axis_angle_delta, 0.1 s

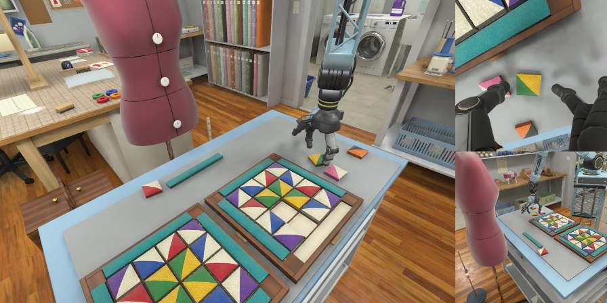R 366 -499 54, 0 0 -100, 45 -89 0, 85, tips 0 -55 176, 30 124 157, 0 53 178, -30 124 157. Base. Camera 499 240 563, 22 -78 -58, -97 -24 -5

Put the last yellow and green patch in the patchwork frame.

position: 0.0 0.1 0.0; rotation: -0.04 0.02 -1.00 0.2; gripper: 8.4; thumb: 0.0 0.1 0.0; index: 0.0 0.0 0.0; middle: 0.0 -0.1 0.0; ring: 0.0 0.0 0.0
base: 0.0 0.0 0.0
